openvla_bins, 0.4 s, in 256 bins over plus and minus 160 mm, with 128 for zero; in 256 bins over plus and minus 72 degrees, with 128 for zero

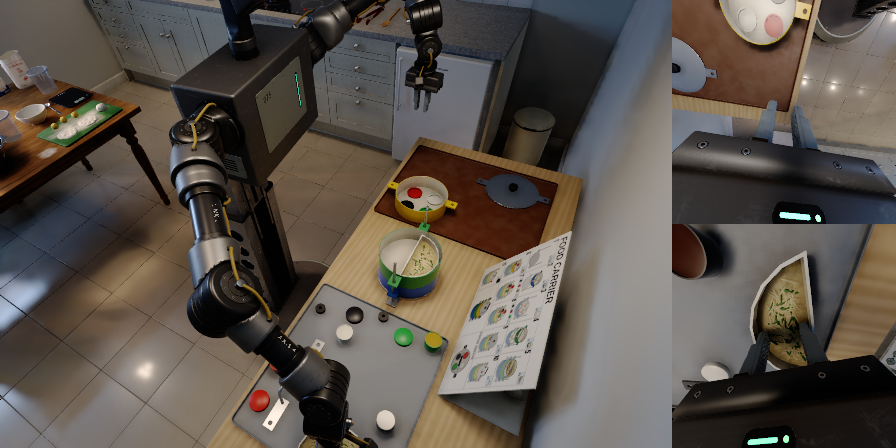R -3 493 863, 7 66 75, -19 75 -64, 42. L 286 -393 1289, 7 66 75, -83 -37 41, 22. Base. Camera 1013, -7 -66 -75

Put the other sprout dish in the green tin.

128 128 129 128 128 128 127 128 128 128 128 128 128 50 128 128 128
